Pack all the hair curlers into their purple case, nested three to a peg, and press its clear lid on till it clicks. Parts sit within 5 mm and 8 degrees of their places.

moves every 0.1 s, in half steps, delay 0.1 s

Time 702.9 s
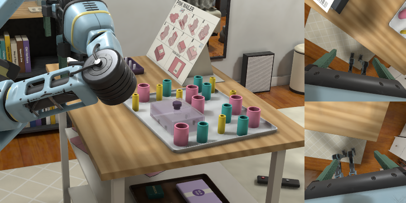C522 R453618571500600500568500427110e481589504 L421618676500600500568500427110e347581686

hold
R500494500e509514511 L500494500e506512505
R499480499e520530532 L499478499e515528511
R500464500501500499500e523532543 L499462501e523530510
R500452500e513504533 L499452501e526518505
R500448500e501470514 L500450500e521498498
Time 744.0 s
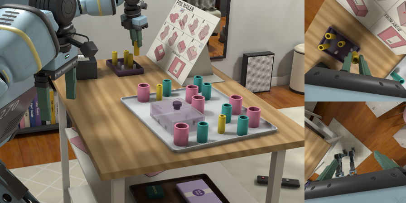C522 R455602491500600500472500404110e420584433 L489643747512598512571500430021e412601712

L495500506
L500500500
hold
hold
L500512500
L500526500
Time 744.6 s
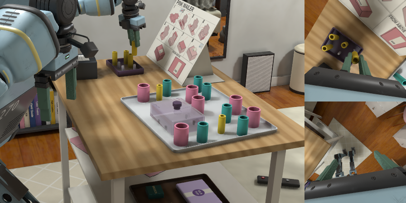C522 R456602491500600500472500404110e420584433 L487643749512598513571501430021e411601712

L500536500
L500540500
L501536501
L503532500
L501532499e500514500
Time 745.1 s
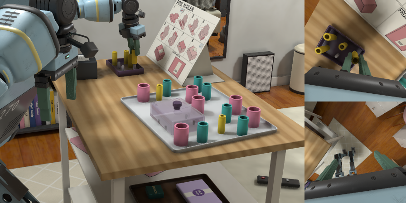C522 R456602491500600500472500404110e420584433 L487653749512599513571501430021e410602712

L500532500e500512500
L500528500
L500522500
L500512500
hold
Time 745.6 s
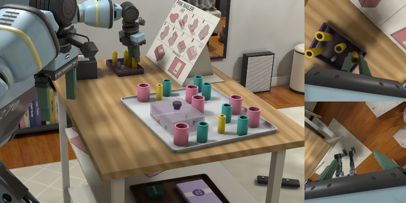C522 R456602491500600500472500404110e420584433 L487661749512599513571501430021e410604712

hold
L500500500500500500513
L500494500
L500476500
L500454494500500500504
L506440476499500501500
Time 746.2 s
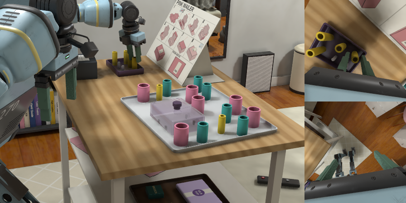C522 R456602491500600500472500404110e420584433 L487658749512598513571500430034e410603712

L515438451
L525460425497500503500e510500501
L532486407495500506500e517504502
L533498400493500505500e527500503
L534502395493500505500e530498503
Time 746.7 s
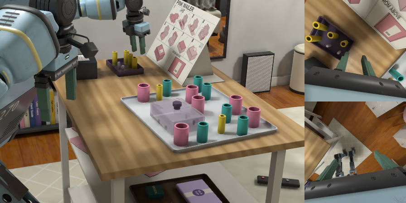C522 R456602490500600500472500404110e420584433 L492646733509599511571501430038e412602712

L533502397495500506500e535500503
L534500395494502503500e541500503
L533500397494502503500e550498499
L534500398493500505500e555498499
L534502398495500506500e559502498
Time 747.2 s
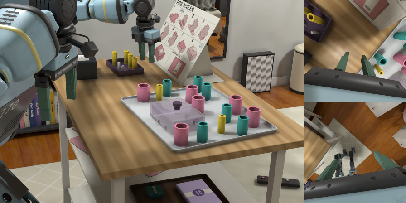C522 R456602491500600500472500404110e420584433 L501646704505600506571500429038e423601712

L535500397494500503500
L533508397493500505500
L530514405493500505500
L523524431
L514528461
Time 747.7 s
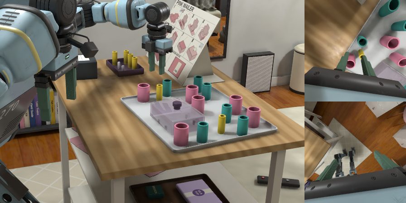C522 R456602490500600500472500404110e420584433 L510648676500600500571500430038e441601710

L505520483
hold
L500500500
hold
hold
L503524500
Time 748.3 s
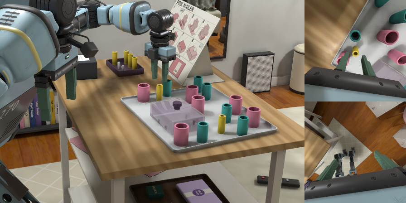C522 R456602491500600500472500404110e420584433 L511652670500600500571500430038e445601709

L506546500501500501493
L503550500
L500538500
L500522500
hold
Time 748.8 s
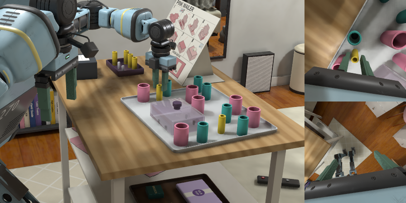C522 R456602491500600500472500404110e420584433 L512661670499600500571501430031e446602709

hold
L500500500500500500488
hold
hold
hold
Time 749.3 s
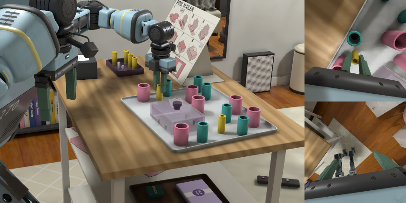C522 R456602491500600500472500404110e420584433 L512663671500600500571501430021e446602709

L499476501500500500497
L495450509
L486432527
L475426548
L465438571e444500514
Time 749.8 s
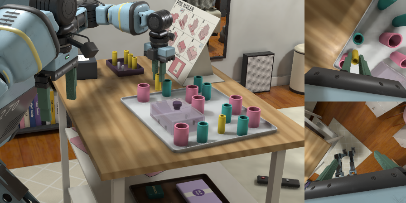C522 R456602490500600500472500404110e420584433 L510651675500600500571500430021e443601710

L457458585e435506511
L454478591e435506508
L453490595e432502506
L452498597e435502503
L450502598e441502500
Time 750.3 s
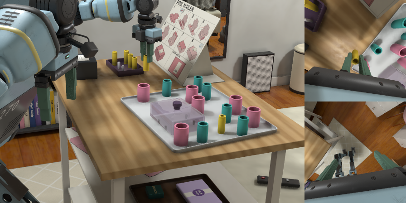C522 R456602491500600500472500404110e420584433 L500643696500600500571500430021e426601712

L451502594e448502498
L451500594e459502497
L453500595500500500500e460502496
L453502595e473500497
L453500592e476498497
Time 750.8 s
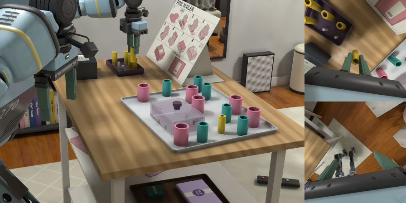C522 R456602491500600500472500404110e419583433 L485643726500600500571500429021e411602712

L451500594e481496497
L453502592e494494500
L455502590e501498501
L466504569500500500500
L477508549
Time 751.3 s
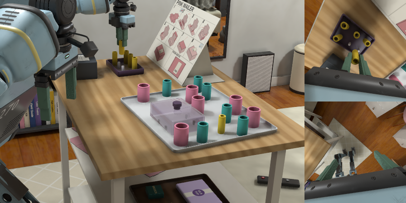C522 R456602491500600500472500404110e420583433 L473643751500600500571500430021e408601711

L488504525
hold
hold
hold
hold
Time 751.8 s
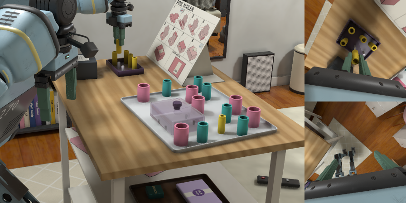C522 R456602490500600500472500404110e420584433 L470644756500600500571500429021e408601711

L500512500
L500526500
L500536500
L500540500
L500536500
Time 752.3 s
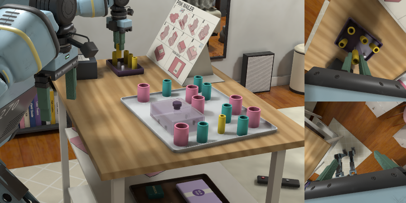C522 R456602491500600500472500404110e420584433 L470650756500600500571500430021e408602711

L501532501
L500532500
L500532500
L500528500
L500522500
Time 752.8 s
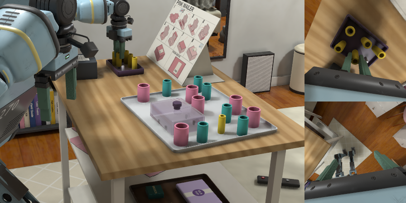C522 R456602491500600500472500404110e420584433 L470659756500600500571500430021e407604711

L500512500e500508500
Le499510499
hold
hold
L500502500500500500513
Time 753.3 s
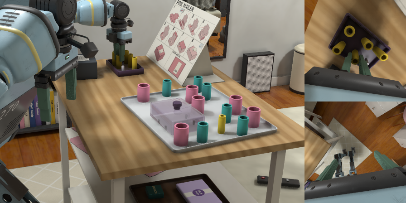C522 R456602490500600500472500404110e420584433 L470662756500600500571500430021e407606711

L500500500
hold
hold
L500496500
L500476500
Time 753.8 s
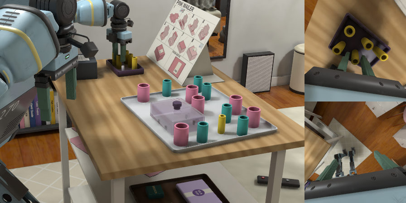C522 R456602491500600500472500404110e420584433 L470661756500600500571500430034e407606711

L501452499500500500504
L508430486500502500500
L517422470
L536448443499504501500
L551478419499504501500e510504501
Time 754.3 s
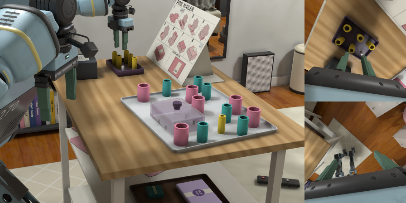C522 R456602491500600500472500404110e420584433 L473646751501600500570500429038e407602711

L557496409501504501500
L557500409500504500500
L557500406500506500500
L556500407500506500500
L559500407499506499500e543504504
